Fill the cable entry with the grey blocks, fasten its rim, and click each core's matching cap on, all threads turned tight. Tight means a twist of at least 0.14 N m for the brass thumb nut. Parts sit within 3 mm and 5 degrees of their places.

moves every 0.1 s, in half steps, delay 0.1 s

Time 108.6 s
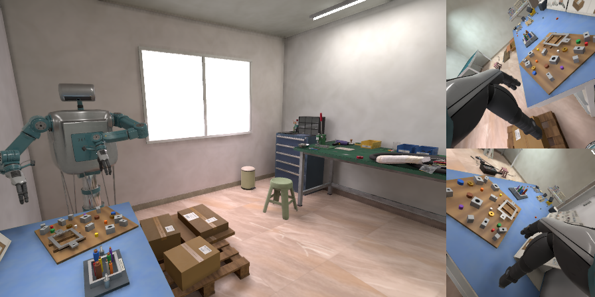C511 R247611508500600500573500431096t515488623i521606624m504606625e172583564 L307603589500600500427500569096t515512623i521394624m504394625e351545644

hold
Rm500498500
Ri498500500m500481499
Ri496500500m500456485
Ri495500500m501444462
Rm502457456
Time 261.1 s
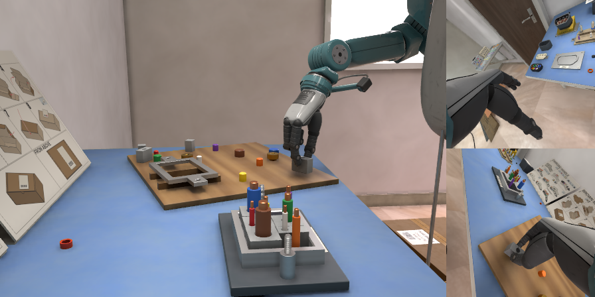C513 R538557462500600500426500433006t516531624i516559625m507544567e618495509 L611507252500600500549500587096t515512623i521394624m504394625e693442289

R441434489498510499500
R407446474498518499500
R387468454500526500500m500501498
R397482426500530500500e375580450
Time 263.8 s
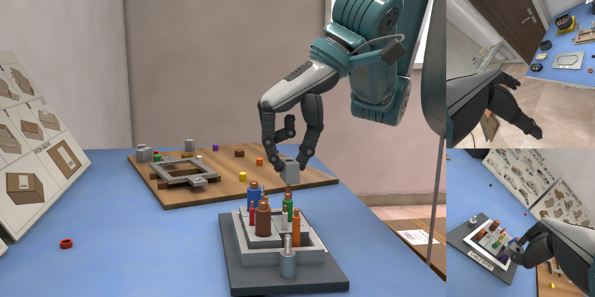C513 R522542394501600500400501494005t516532624i517560625m507545562e574527454 L611507252500600500549500587096t515512623i521394624m504394625e693442289

R500524500
R502526501
R502528501501500498500e500500513
R502530501e491498516
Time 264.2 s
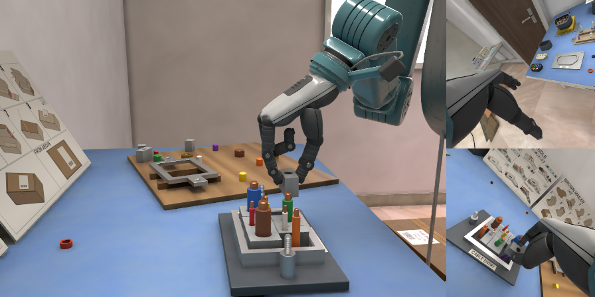C513 R522547394500600500400500494005t516532623i516560625m507545562e575528456 L611507252500600500549500587096t515512623i521394624m504394625e693442289

R500530500e490498518
R502528501e493498518
R502526501e497498513
R500524500
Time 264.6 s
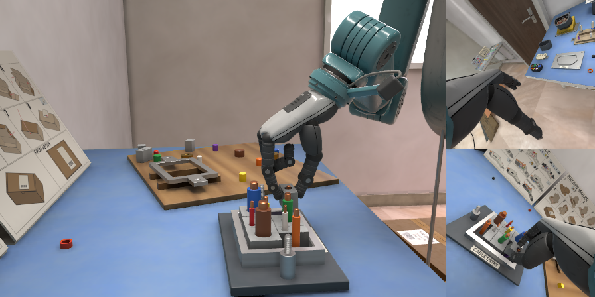C513 R522552394501600501400501494005t516532623i516560625m507545562e574527459 L611507252500600500549500587096t515512623i521394624m504394625e693442289

R500518500
hold
hold
hold
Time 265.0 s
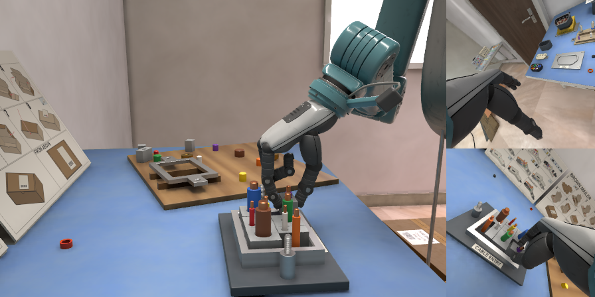C513 R522555394501600501400501494005t516532623i516560625m507545562e574527460 L611507252500600500549500587096t515512623i521394624m504394625e693442289

hold
Rt501508498i501491497
R499500502t500499500i500499500
Ri500501500
R500496500t500499500i500502500
R502484501t500499500i500502500
R500472500
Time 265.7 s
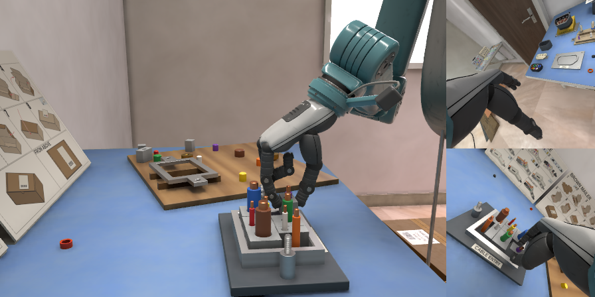C513 R522554394501600501400501494009t516530624i516562625m507545562e574527460 L611507252500600500549500587096t515512623i521394624m504394625e693442289

R500468500499500502500
R500468500i500502500m500499502
R500466500m500499506
R502468501i499502500m500500507
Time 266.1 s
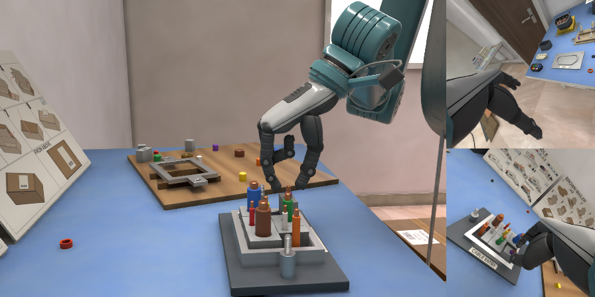C513 R522547394500600500400500494010t516529624i516564626m507544563e572527459 L611507252500600500549500587096t515512623i521394624m504394625e693442289

R508482506t499499501m500501506
R512494513500498500500i499501500m500500505
R514500517m500499504
R516500516500498500500m499499504
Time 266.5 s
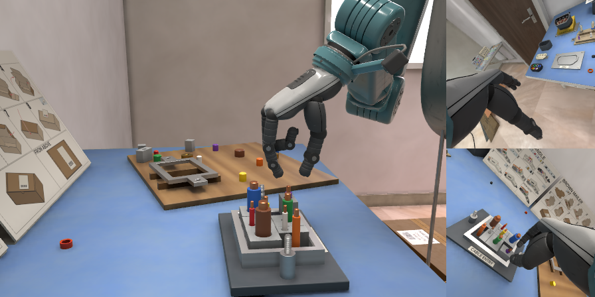C513 R523544396500600500400500493012t515528624i515566626m507544571e572527459 L611507252500600500549500587096t515512623i521394624m504394625e693442289

R509508511
R505516504
R500524500
R500528500
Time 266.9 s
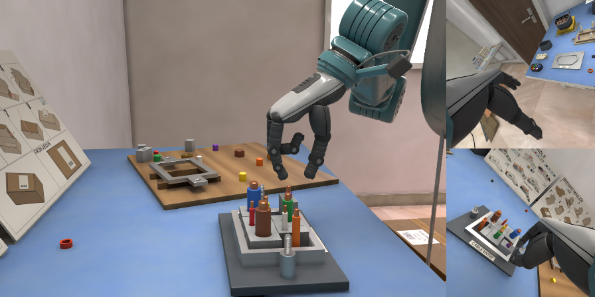C513 R525546398500600500400500493011t515528625i515566626m506543574e575527462 L611507252500600500549500587096t515512623i521394624m504394625e693442289

R500530500
R500530500
R500532500e504498514
R502534501
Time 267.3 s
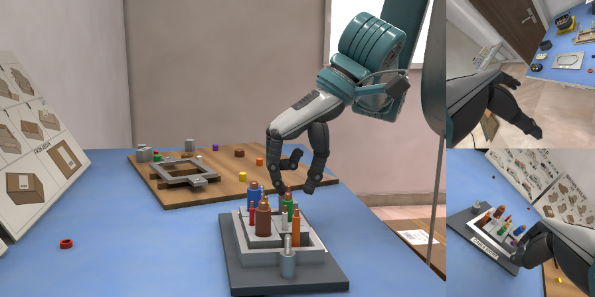C513 R525552398500600500400500493011t515528625i515565625m506543574e576527464 L611507252500600500549500587096t515512623i521394624m504394625e693442289

R503532503
R504528501
R506524502
hold
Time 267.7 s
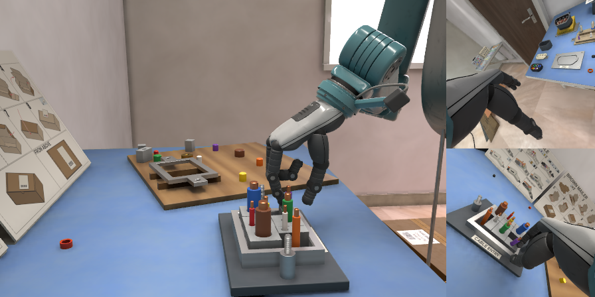C513 R525555398498600499400498493011t515528625i515564625m506543574e577527466 L611507252499600500549500587096t515512623i521394624m504394625e693442289

Ri500502501
hold
R506518502i500503501
R506496502
R504470501i500503501
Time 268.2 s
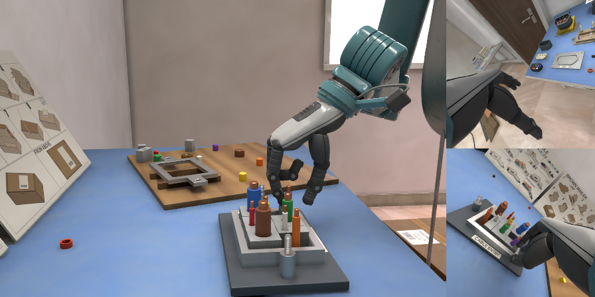C513 R525555398498600499400498493011t515528625i515566625m506543574e577527466 L611507252500600500549500587096t515512623i521394624m504394625e693442289

R499444502
R500436500i500499500
R501458498
hold
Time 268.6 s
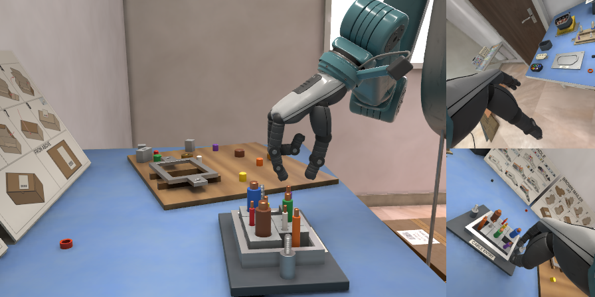C513 R526545398500600500400500493012t515528625i515567626m506543574e575527463 L611507252500600500549500587096t515512623i521394624m504394625e693442289

hold
hold
R490484512t500496500i499503500
R477472530499502502500e477494518
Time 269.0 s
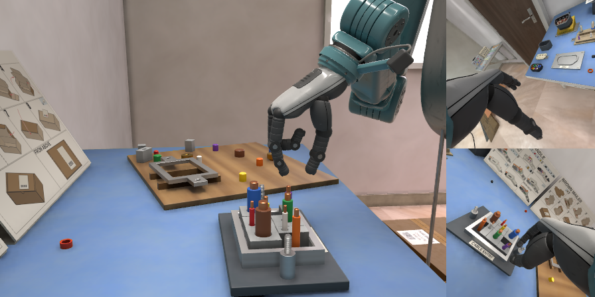C513 R525544398500600500400500493012t515528625i516566626m506543574e574527462 L611507252500600500549500587096t515512623i521394624m504394625e693442289

R454478561500506500500e476490540
R434494588500510500500i500501500e484484560
R422504602500512500500e489480569
R420508605500514500500e490478568
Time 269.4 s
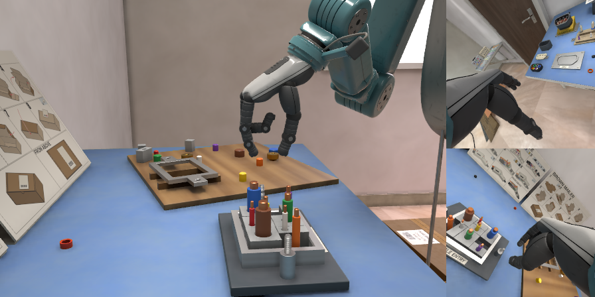C513 R514540413500600500400500498017t515525625i515569626m506544574e570525469 L611507252500600500549500587096t515512623i521394624m504394625e693442289

R418508606500516500500e489478559
R418508606500518500500e490478552
R420506608502520501500e488476545
R420506608502520501500
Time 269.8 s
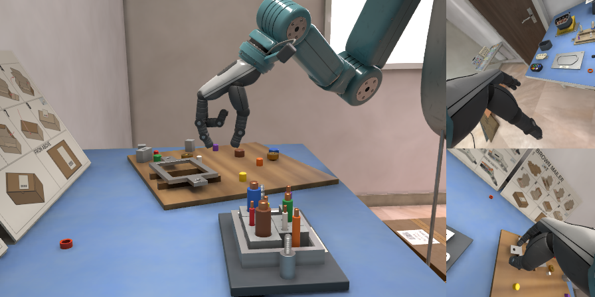C513 R497542435501600499401501510017t515525625i515569626m506544574e568520482 L611507252500600500549500587096t515512623i521394624m504394625e693442289

R418508606502520501500
R418508606502520501500
R418508606502520501500
R418508606500518503500
